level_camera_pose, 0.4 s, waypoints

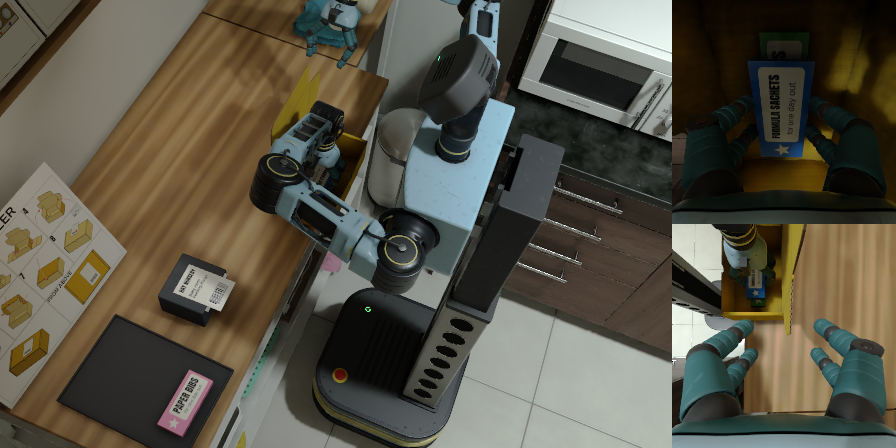R 81 1269 1247, -24 84 -48, -93 -5 37, 62, tips 18 -39 131, 19 39 131, -19 40 131, -19 -39 131. L 78 1480 1042, 0 100 0, -93 0 37, 50, tips 19 30 131, 19 -36 131, -19 -36 131, -19 31 131. Base. Camera 1520, 7 85 52, 100 -8 0
R520817562476584452407495537062t500500500i500500500m500500500r500500500 L519870510500600500407500537050t500500500i500500500m500500500r500500500 B500500500

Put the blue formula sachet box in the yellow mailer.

R520817562476585452407495537062t500499500 L519871510500600500407500537035t500493499i500513498m500512498r500488498
